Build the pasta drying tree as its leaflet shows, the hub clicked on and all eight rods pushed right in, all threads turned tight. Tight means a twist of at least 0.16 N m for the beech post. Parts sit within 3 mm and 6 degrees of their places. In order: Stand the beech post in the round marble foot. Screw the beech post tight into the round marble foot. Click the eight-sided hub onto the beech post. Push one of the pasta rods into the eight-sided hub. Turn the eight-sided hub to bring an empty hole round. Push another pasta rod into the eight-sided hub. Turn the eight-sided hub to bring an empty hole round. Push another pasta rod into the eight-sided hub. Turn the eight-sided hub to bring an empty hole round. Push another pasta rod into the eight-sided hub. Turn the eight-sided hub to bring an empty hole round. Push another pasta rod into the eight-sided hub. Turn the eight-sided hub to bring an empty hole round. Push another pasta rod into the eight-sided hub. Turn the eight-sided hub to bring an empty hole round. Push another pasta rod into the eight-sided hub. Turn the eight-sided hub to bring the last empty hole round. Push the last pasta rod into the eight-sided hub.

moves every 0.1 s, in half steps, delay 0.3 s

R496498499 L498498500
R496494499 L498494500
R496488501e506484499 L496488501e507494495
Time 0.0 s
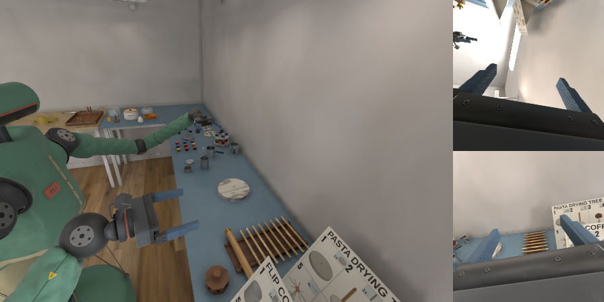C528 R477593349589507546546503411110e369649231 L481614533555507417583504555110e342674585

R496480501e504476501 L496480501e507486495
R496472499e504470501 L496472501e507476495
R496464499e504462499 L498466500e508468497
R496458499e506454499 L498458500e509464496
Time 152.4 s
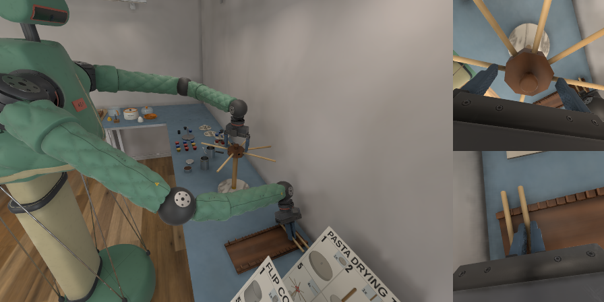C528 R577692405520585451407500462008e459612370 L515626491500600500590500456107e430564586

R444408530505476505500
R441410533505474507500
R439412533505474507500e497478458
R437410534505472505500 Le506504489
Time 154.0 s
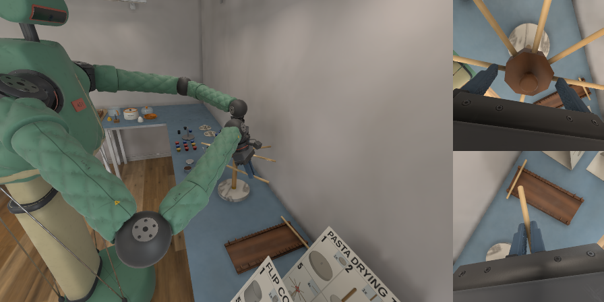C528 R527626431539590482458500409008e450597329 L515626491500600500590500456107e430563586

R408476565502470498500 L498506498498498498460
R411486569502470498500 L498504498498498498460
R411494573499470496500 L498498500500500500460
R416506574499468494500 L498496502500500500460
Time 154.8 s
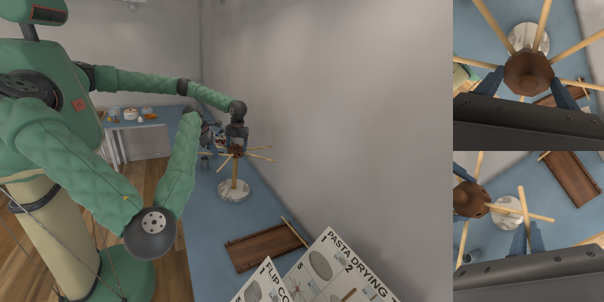C528 R489617458547588503503502400008e453599335 L515627491500600499590499457084e430564586

R505542560499478494500 L498502500
R523524541501486496500
R530506521
R519498507
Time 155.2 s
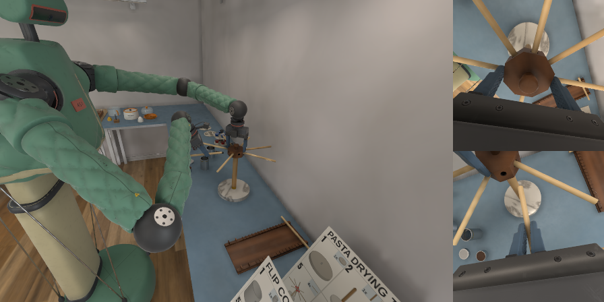C528 R478627474551585514527500404008e454604344 L515627491500600499590499457084e430564586

hold
hold
hold
hold
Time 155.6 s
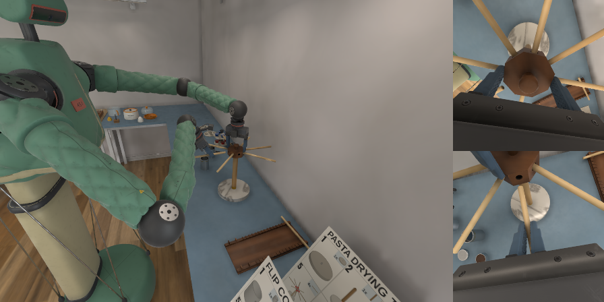C528 R484630480551584518533500406008e455605347 L515627491500600499590499457084e430564585

hold
R498498500
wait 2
R502498502498500502500
R505498503
R507496505499500504500e502506510
R507496505
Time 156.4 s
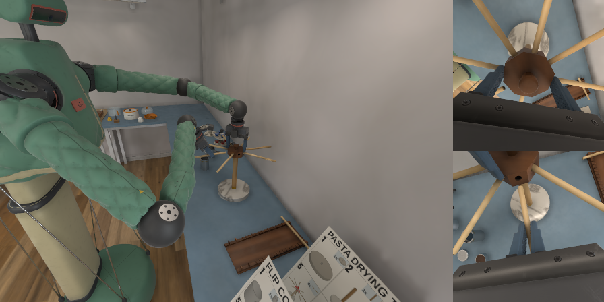C528 R484630480551584518533500406008e455605347 L515627491500600499590499457084e430564586

R507498505498500502500
R509496505
R509496505
R507498505
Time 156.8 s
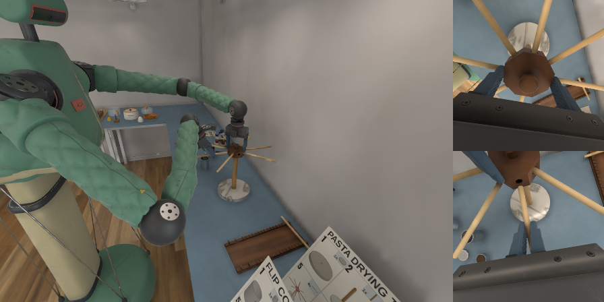C528 R486630481549586517533500406008e456605348 L515627491500600499590499457084e430564586

R507498505
R511498504
R519498507
R526498510 L496504501
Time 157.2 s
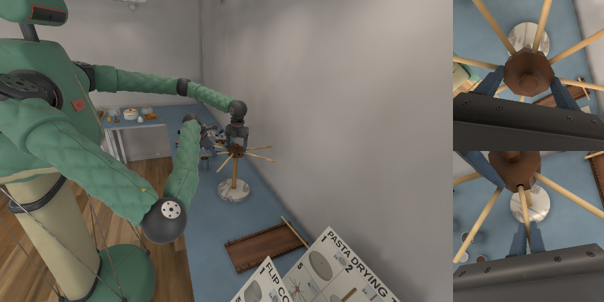C528 R488630482548586516533500406008e457605349 L515627491500600499590499457084e430564586

R533500512502500498500 L494504499
R533500512
R530500511503500493500
R530500511503500491500
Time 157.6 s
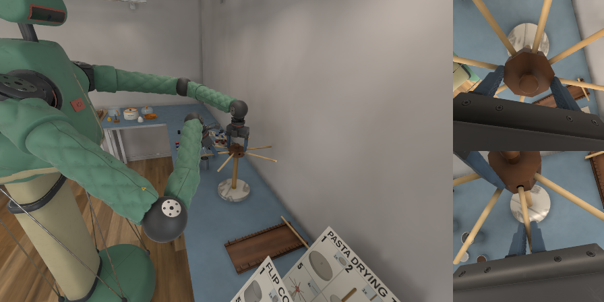C528 R490630482547587516533500406009e457604350 L516627491500600500590500457084e431564585

R524500508
hold
hold
R518498507
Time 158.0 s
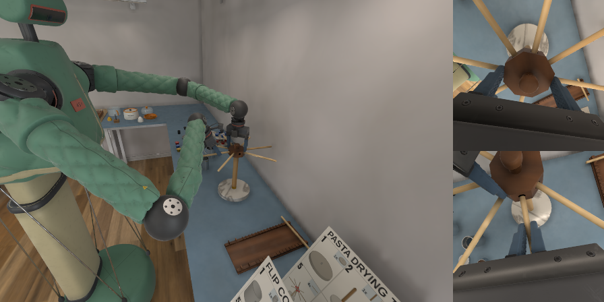C528 R493630484548586517533500406009e458604351 L516627491501600500590500457084e431564585

R519498507
hold
R515498505
R515498505
hold
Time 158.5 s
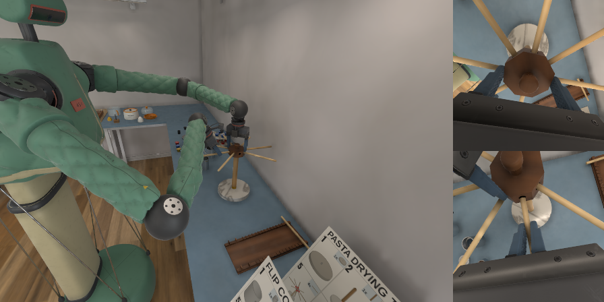C528 R494630484548586517533500406009e458604351 L516627491500600500590500457084e431564585

R515498505
R518498507
R519498507
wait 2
R515498505
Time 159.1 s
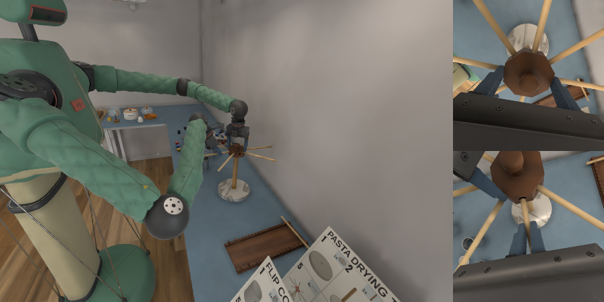C528 R495630484548586517533500406009e458603352 L516627492500600500590500457084e431564585

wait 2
R517498505
R519498507
R519500507
hold
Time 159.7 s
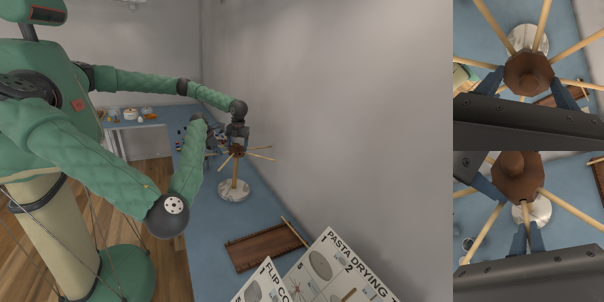C528 R495630484548586517533500406009e458603352 L516627492500600500590500457084e431564585

hold
hold
R505498503
R498498500
R489498498
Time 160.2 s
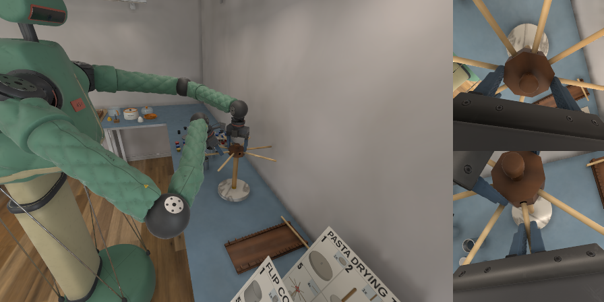C528 R496630485548586517533500406008e459603352 L516627491501600500590499457084e431564585

R483496497501500496500
R479496496501500496500
R481494495
R487496498
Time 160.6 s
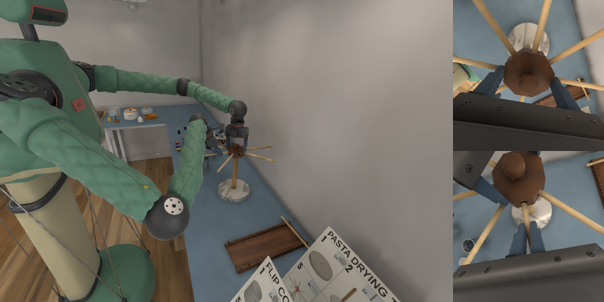C528 R495630484550585517533500406008e458604351 L515627491501600500590499457084e430564585

hold
hold
hold
R502498502
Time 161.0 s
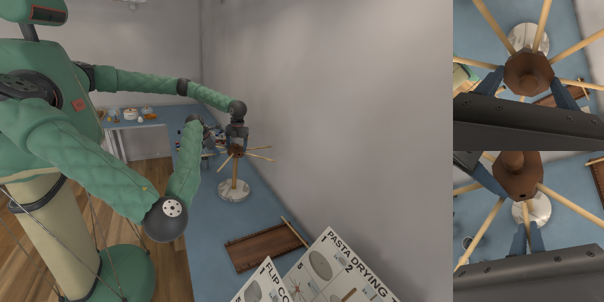C528 R492630483551584518533500406008e457604350 L515627491501600499590499457084e430564586

R509498503
R511498504
R511496506
R509496506
R507498505
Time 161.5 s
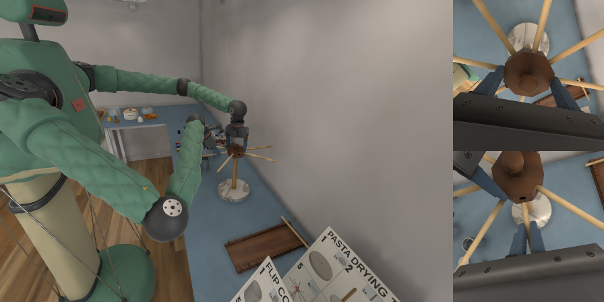C528 R493630483551584518533500406008e457604350 L515627491501600499590499457084e430564586

R511498506
R518496507
R524498510502500498500
R526500512
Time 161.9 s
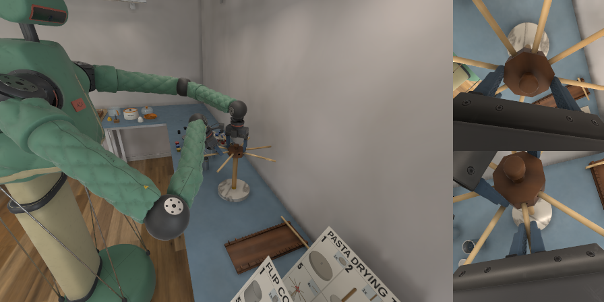C528 R496630484551584518533500406008e458603351 L515627491501600499590499457084e430564586

R522498508501500496500
R518498507501500496500
R509498505
R505498503
